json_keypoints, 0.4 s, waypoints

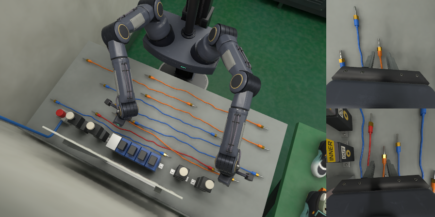R 610 -118 42, 2 -39 -92, -100 -6 0, 34. L 648 499 43, 5 39 -92, 99 -12 0, 34. Base. Camera 812 226 1060, -32 -15 -94, -43 90 0
{"right": {"points": [607.6, -70.6, 152.5, 637.4, -116.3, 42.2, 583.0, -119.3, 42.2]}, "left": {"points": [641.9, 452.8, 153.9, 674.8, 496.0, 43.5, 621.0, 502.6, 43.3]}, "base": [0.0, 0.0, 0.000]}

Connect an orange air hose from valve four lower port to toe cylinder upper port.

{"right": {"points": [599.4, -75.4, 120.9, 621.5, -123.8, 10.7, 573.1, -121.9, 10.8]}, "left": {"points": [650.0, 451.8, 123.2, 671.6, 500.3, 13.0, 624.4, 497.6, 12.7]}, "base": [-0.1, 0.0, 0.000]}
